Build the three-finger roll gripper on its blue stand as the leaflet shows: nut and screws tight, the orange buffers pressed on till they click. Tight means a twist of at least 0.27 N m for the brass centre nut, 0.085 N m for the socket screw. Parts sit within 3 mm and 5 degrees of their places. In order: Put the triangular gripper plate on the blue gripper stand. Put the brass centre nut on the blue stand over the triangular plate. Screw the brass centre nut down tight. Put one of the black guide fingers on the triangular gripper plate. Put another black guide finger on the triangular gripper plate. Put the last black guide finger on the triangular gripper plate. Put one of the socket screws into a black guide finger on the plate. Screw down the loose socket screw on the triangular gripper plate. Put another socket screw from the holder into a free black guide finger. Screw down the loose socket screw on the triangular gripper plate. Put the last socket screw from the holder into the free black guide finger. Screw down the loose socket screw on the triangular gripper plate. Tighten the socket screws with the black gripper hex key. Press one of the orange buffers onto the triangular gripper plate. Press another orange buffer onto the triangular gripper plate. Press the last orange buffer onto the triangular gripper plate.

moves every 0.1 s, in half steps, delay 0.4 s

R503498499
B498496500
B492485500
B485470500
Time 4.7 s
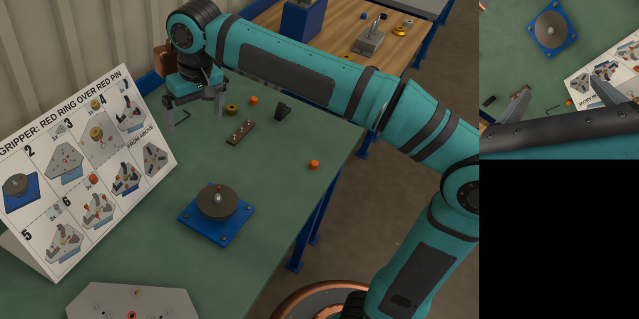C546 R488651424500600500418500443110

B480458500
B477452500
B477452500
B479458500
B484469500
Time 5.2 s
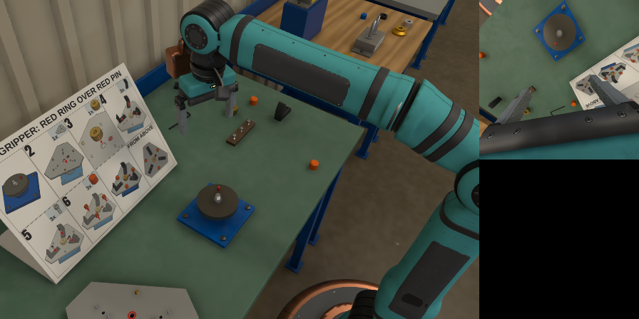C546 R497651426500600500418500443110

B491483500
hold
hold
hold
hold
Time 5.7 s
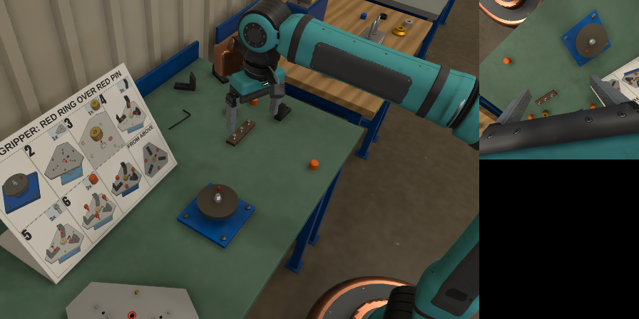C546 R521651429500600500418500443110

hold
hold
R502496494502498501460
R497492475507492499460
R492488447514482497460
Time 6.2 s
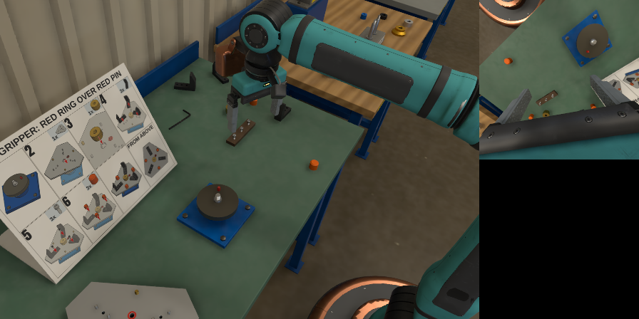C546 R521651429500600500418500443110

R484488413524468495480
R479492389533458494500
R476498375537452494500
R475504373540450493500
R474508374540450493500
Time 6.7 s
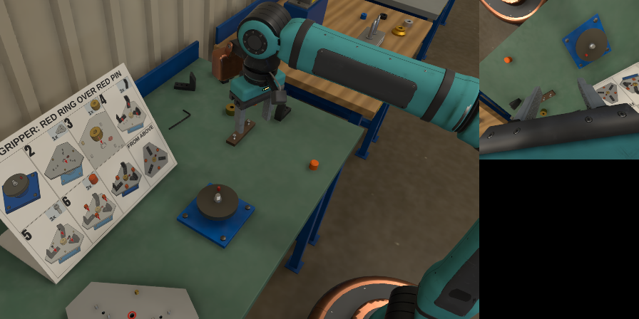C546 R520650424501600505422504438065

R472514374540450493500
R472516374541450495500
R471520371541450495500
R470524368543450496500
R465528364545450495500
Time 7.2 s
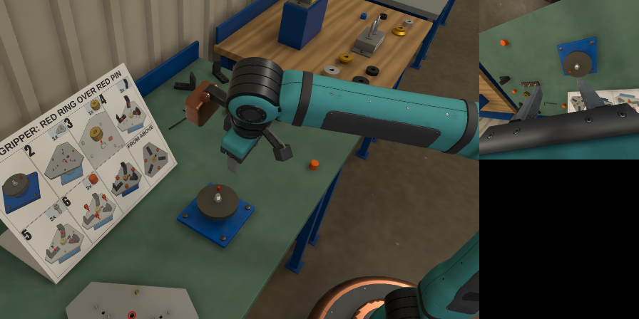C546 R514651397500594535450530419065

R465532360547448496500
R465536355549450497500
R465538355548450498500
R463542355548452498500
R465544355548454500500
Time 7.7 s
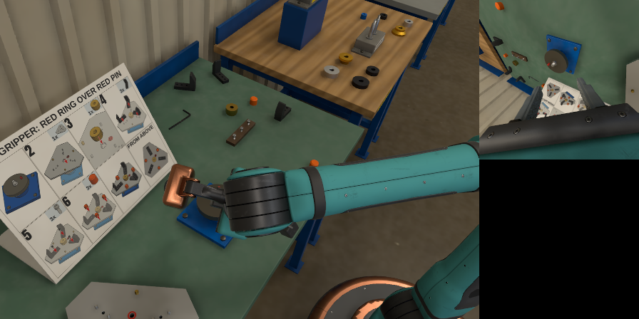C546 R507655372487580559480556420065

R465550355549456503500
R464554357549458503500
R463560359548462505500
R466564362545464506500
R470566375538470507500
